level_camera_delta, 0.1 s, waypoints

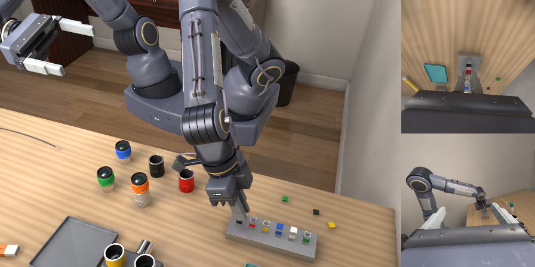R -245 308 636, 95 7 -29, -30 23 -92, 110. L 87 594 473, 35 93 -12, 33 0 94, 12. Camera 662, 0 63 78, 100 0 0

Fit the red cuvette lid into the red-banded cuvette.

R501500500500500500500 L501491500500500499497
